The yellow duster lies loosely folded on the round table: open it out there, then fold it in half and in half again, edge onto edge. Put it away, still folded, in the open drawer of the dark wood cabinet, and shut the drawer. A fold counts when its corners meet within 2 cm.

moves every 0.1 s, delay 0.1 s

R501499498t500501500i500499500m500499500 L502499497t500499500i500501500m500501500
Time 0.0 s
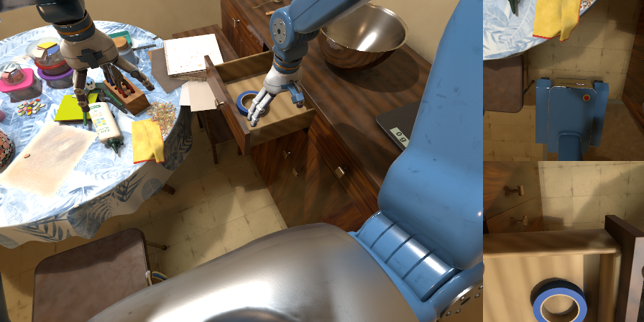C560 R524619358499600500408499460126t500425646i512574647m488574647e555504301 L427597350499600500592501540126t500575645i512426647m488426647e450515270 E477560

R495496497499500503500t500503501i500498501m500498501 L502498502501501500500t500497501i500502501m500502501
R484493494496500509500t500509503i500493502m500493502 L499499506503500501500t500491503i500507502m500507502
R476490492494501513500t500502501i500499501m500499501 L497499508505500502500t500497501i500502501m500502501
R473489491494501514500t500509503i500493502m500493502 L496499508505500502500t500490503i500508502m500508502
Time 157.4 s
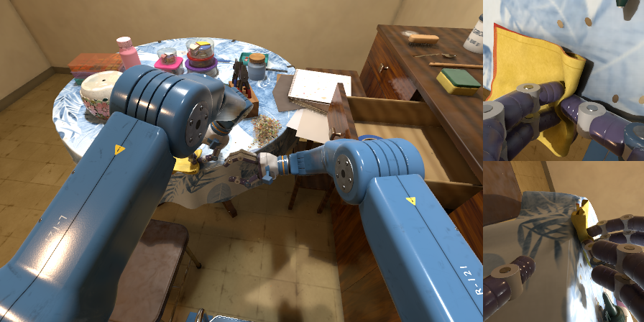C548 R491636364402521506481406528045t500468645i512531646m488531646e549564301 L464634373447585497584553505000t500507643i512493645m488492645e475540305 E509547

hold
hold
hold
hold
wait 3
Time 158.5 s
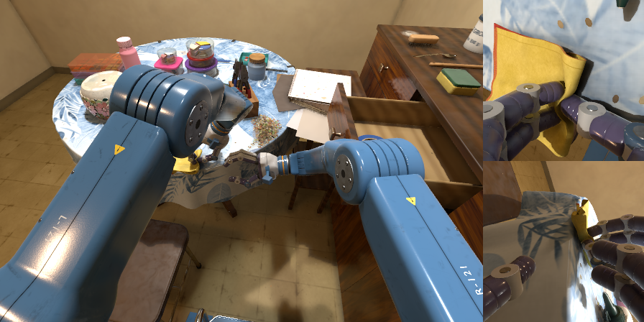C548 R491636364402521506481406528045t500468645i512531646m488531646e549564301 L464633373447585497584553505000t500507643i512493645m488492645e475540305 E509547

L501497497t500505502i500496501m500496501
Lt500510502i500492501m500492501
L500498498t500511502i500490501m500490501
L501497498t500510502i500490501m500491501
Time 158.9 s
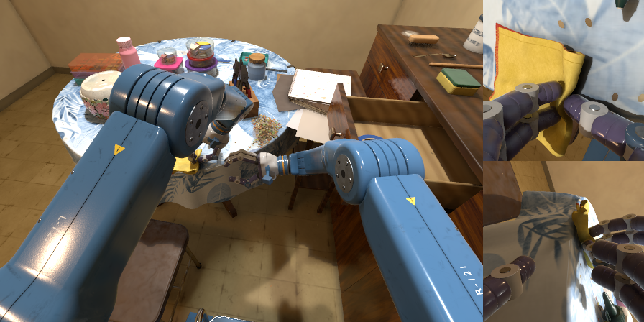C548 R491636364402521506481406528045t500468645i512531646m488531646e549564301 L465633373447585497584553505008t500513644i512488646m488488646e475540305 E509547

Lt500506501m500494501
L501498497t500507500i500494500m500494500
L500498497t500507500m500496500
hold
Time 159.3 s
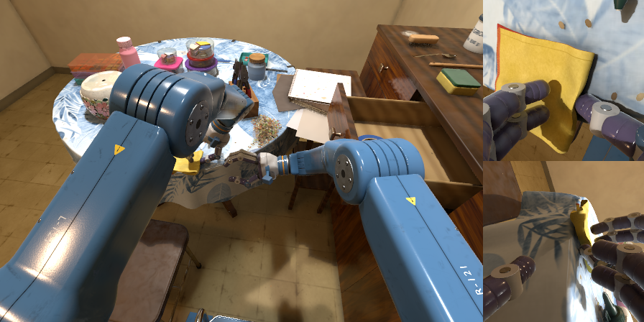C548 R491636364402521506481406528045t500468645i512531646m488531646e549565301 L465632373447585497584553505023t500520645i512480647m488480647e475540304 E509547

L501498497t500505501
L504491497
L506484498500500499500t500504501
L502479500500500495500t500500501
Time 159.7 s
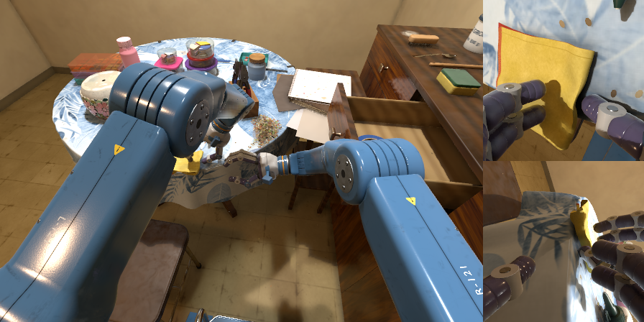C548 R491636364402521506481406528045t500468645i512531646m488531646e549564301 L466630373447585497584553505030t500525645i512478646m488478647e476538303 E509547

L495479501501501491500t500498500
L487481502501501487500
L483483503501500485500
L480483505501500484500t500499500
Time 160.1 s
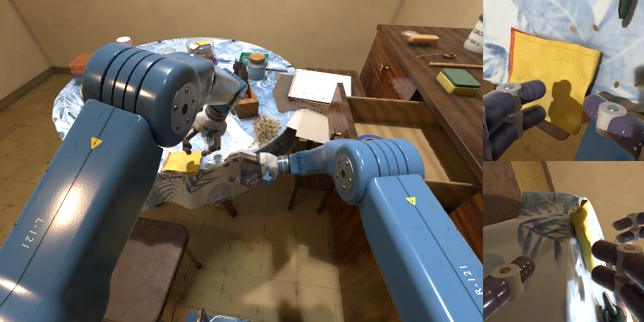C548 R491636364402521506481406528045t500468645i512531646m488531646e549565301 L463622375460591498591541505029t500524646i512478646m488478647e467529301 E509547

L480483504501500484500
L479482504501500483500
L478483503501500483500
L475484503501500484500
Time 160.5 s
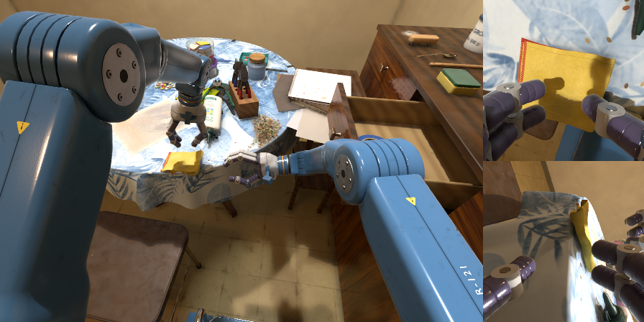C548 R491636364402521506481406528045t500468645i512531646m488531646e549565301 L456616378483598499598517506028t500524646i512478646m488478647e452523300 E509547

L476485503501500485500
L484490501501500491500
hold
hold
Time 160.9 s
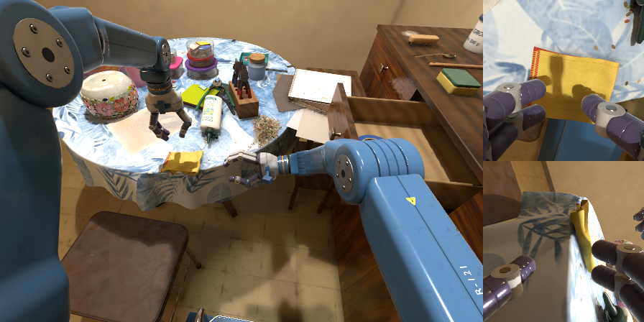C548 R491636364402521506481406528045t500468645i512531646m488531646e550565301 L449611379500600501600500505028t500523646i512478646m488478647e442521300 E509547

hold
L505506495500497503500t500499500
L510514492499494506500t500495498i500503499m500503499
L514518490499493508500t500495500i500504500m500505500
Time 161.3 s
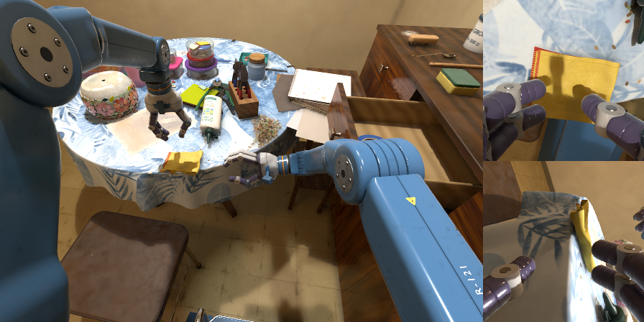C548 R491636364402521506481406528045t500468645i512531646m488531646e549564301 L450613378497600500600503508028t500523646i512478646m488478647e445522300 E509547

L514517490499494509500t500495500i500504500
L514517490499494509500t500497501i500504501m500504501
L513517490499494508500t500496500i500504500m500505500
L512519491499494507500t500495500i500505500m500505500
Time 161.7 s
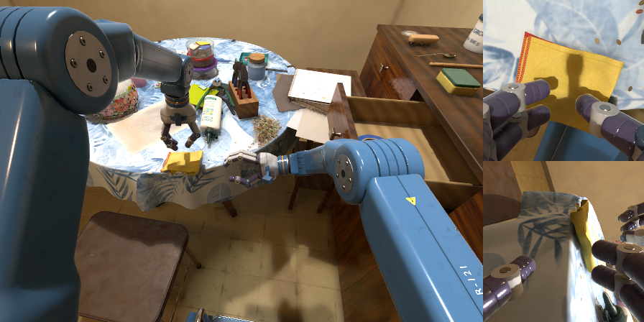C548 R491636364402521506481406528045t500468645i512531646m488531646e549564301 L455621375484599497597516517018t500518646i512482647m488483647e454525301 E509547

L510518493499495505500i500505500
L507518495500497503500t500496499i500503499m500503499
L504516496t500499500i500502500m500502500
L503512497m500501500
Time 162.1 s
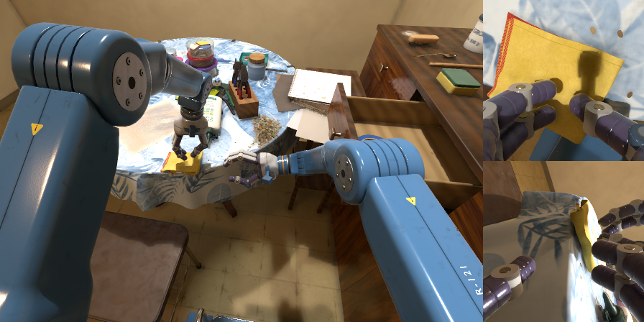C548 R491636364402521506481406528045t500468645i512531646m488531646e549564301 L459629373478597495595523523008t500513645i512487646m488487646e459529303 E509547

L504509497
L505508497
L505507497
hold
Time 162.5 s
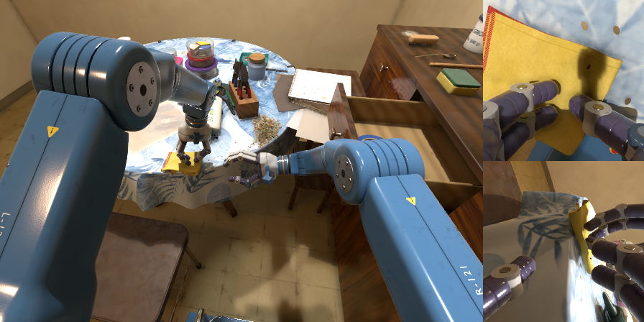C548 R491636364402521506481406528045t500468645i512531646m488531646e549564301 L461633373478597496595523523008t500512645i512487646m488488647e461531304 E509547

hold
Lt500503501
hold
Lt500504502
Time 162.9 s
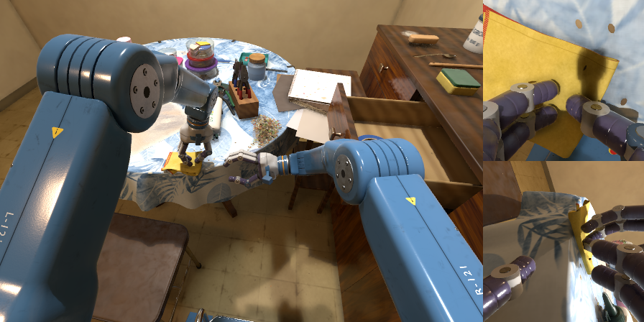C548 R491636364402521506481406528045t500468645i512531646m488531646e549565301 L462634373478597496595522523006t500511644i512487646m488488647e461531304 E509547

Lt500505502
hold
Lt500505502
L499501497t500509502i500498500m500498500
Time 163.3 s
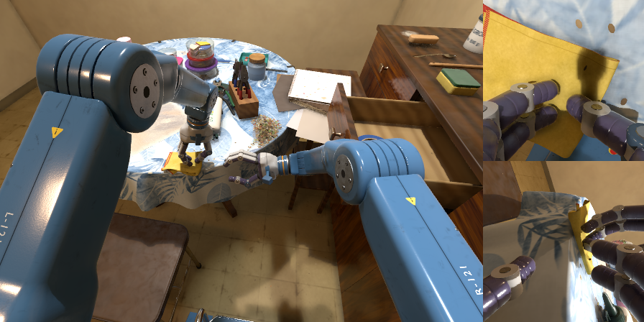C548 R491636364402521506481406528045t500468645i512531646m488531646e549565301 L462633373478597496595522523006t500511645i512487646m488488647e461531305 E509547

L498501497
L497502497500500499500t500513502i500496500m500495500
L496502497500500497500t500512502
L496502497500500496500t500515502i500495500m500494500
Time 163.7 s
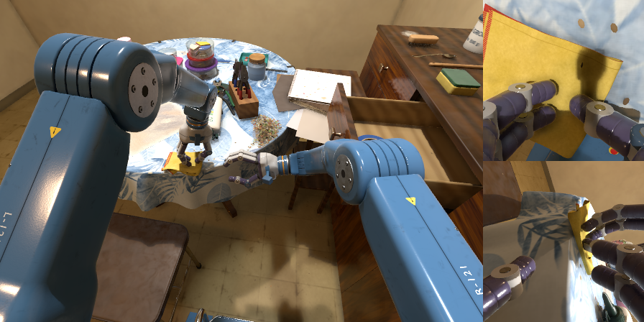C548 R491636364402521506481406528045t500468645i512531646m488531646e549565301 L461634373479598496595521523012t500515644i512485646m488485647e460530305 E509547

L496502497501501496500t500515503m500496500
L496502497501501497500t500517502i500495500m500495500
L496502498500500498500i500496500
L496502498500500498500t500516502i500495500m500495500
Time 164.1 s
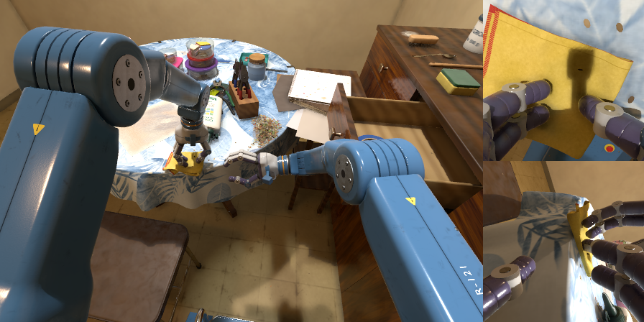C548 R491636364402521506481406528045t500468645i512531646m488531646e549565301 L459633373484599498596516523026t500524645i512480647m488480647e457528304 E509547

L497503498500500498500t500514502i500496500
L497503497500500498500t500514502i500495500m500495500
L496503497i500496500m500496500
L496503497500500499500t500514501i500495500m500494500
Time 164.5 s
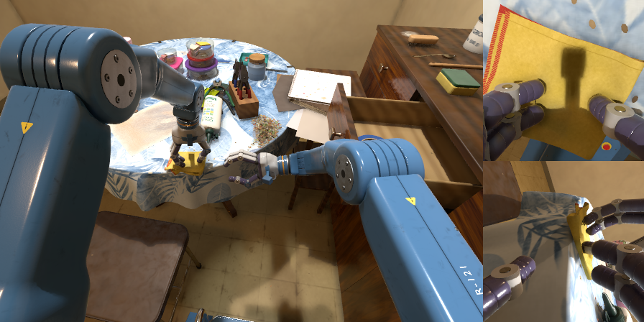C548 R491636364402521506481406528045t500468645i512531646m488531646e549565301 L458633372488599498597512523039t500532645i512475647m488475647e454527304 E509547

L496503498500500499500t500511501i500496500m500496500
L496504498t500512500i500495500m500495500
L496503498500500500500i500496500
L497503498500500500500t500510500i500495500m500495500
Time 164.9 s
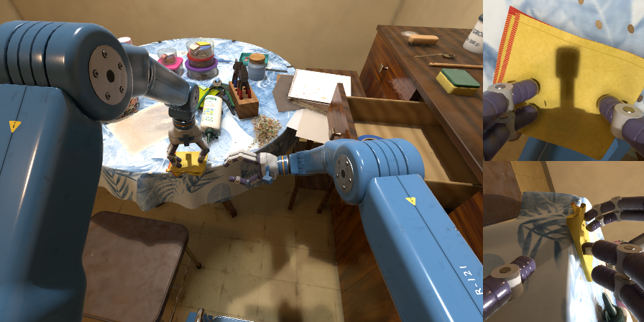C548 R491636364402521506481406528045t500468645i512531646m488531646e549565301 L457633372490599499597510523052t500539645i512470647m488470647e452527304 E509547

L497503498t500507501i500496500
L496503497499500500500t500508500i500495500m500494500
L496503497t500506501i500496500m500496500
L496503497500500500500t500507500i500494500m500494500
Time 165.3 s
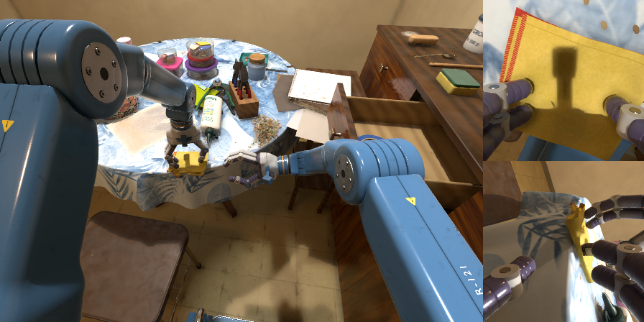C548 R491636364402521506481406528045t500468645i512531646m488531646e549565301 L456633372492600499597508523062t500544645i512465647m488465647e451526304 E509547

L496502497t500505500i500496500m500496500
L496502497t500506500i500495500m500495500
L496502498499500500500t500504500i500496500m500496500
L496502498t500505500i500495500m500495500
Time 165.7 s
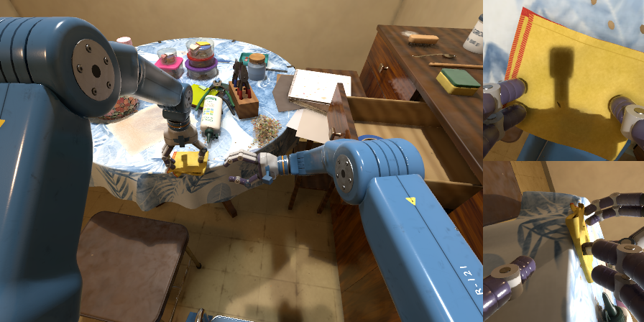C548 R491636364402521506481406528045t500468645i512531646m488531646e549565301 L455633371493600499597507523071t500548645i512460647m488460647e449526303 E509547

L496502497i500496500m500496500
L496497498t500502501
L497488498500500501500t500500501
L496476502500502500500i500501500m500501500
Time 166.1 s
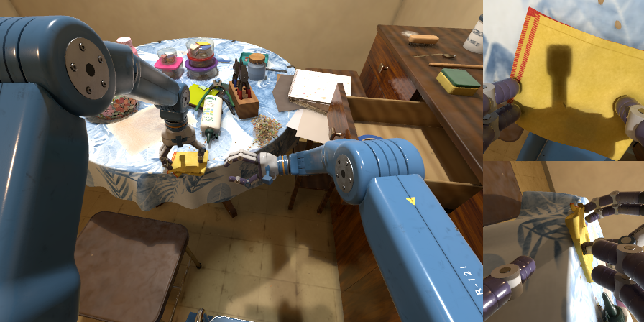C548 R491636364402521506481406528045t500468645i512531646m488531646e549564301 L453633371493600499597507523079t500552645i512456647m488456647e448525302 E509547

L492464509501507498500t500493500i500504500m500504500
L487459515501510496500t500490500i500506500m500506500
L485458517501512496500t500497500i500501500m500501500
L487465515500510496500t500499500i500497500m500497500
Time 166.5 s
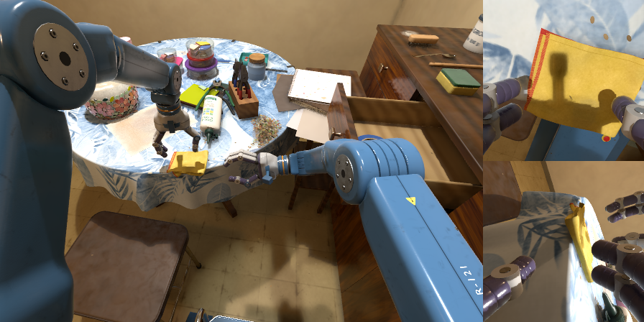C548 R491636364402521506481406528045t500468645i512531646m488531646e549564301 L450618376497600500599503513068t500545646i512460647m488460647e442521300 E509547

L493482506500505498500
hold
Li500498500m500498500
hold
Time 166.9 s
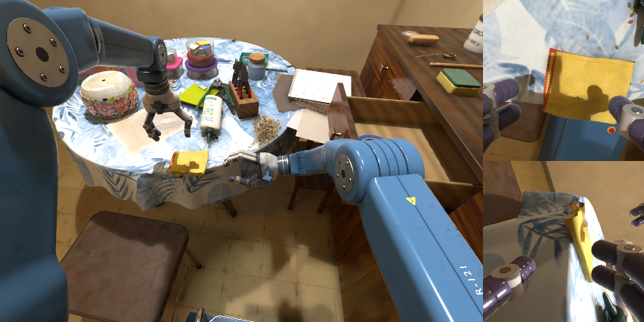C548 R491636364402521506481406528045t500468645i512531646m488531646e549564301 L448612379500600501600500506072t500546646i512456647m488456647e440521300 E509547

hold
L498503497500507500500t500498500i500502500m500502500
L496506497500515501500t500495500i500505500m500505500
L495508497500518501500t500498500i500502500m500502500
L495508496500518500500t500492499i500506500m500506500
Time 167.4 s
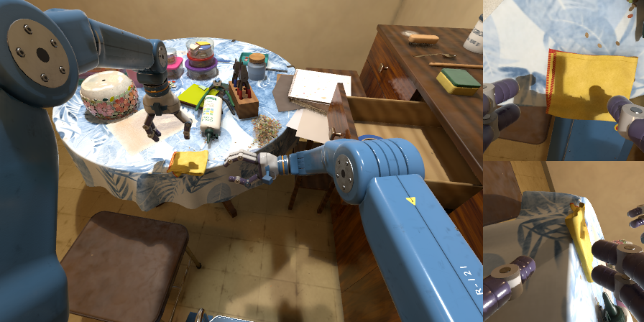C548 R491636364402521506481406528045t500468645i512531646m488531646e549564301 L447613379499600500600501492068t500543646i512458647m488458647e440522300 E509547

L494508496501518500500t500498500i500502500m500502500
L494507496501518500500t500494499i500505499m500505499
L495507496500518500500t500501500i500501500m500501500
L495507496500518501500t500499500
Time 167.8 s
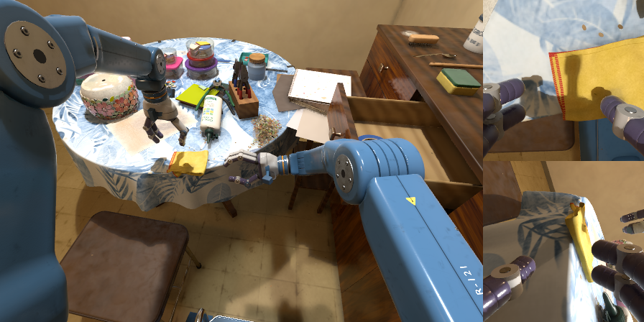C548 R491636364402521506481406528045t500468645i512531646m488531646e549564301 L445617378500600501594501465059t500538645i512462646m488462646e438523301 E509547

L495507497501518501500i500500501m500500501
L495508497501518500500i500501500
L494508496500518500500t500496500i500504500m500504500
L494507496500518501500t500497500
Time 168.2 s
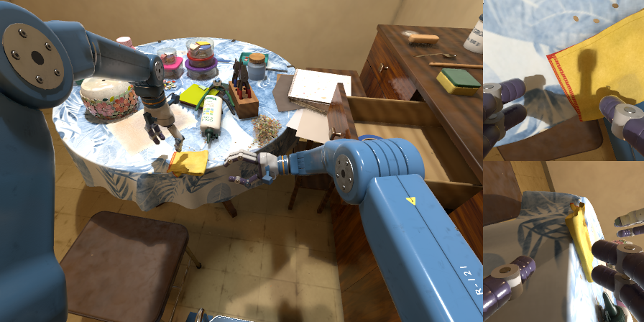C548 R491636364402521506481406528045t500468645i512531646m488531646e549564301 L443621378500600501581501442059t500538645i512462647m488462647e437524301 E509547

L495507496500518501500t500495499i500504499m500504499
L495508496500518500500t500498500i500503500m500503500
L495508496500518500500t500496500i500503500m500503500
L494508497501518501500t500499500
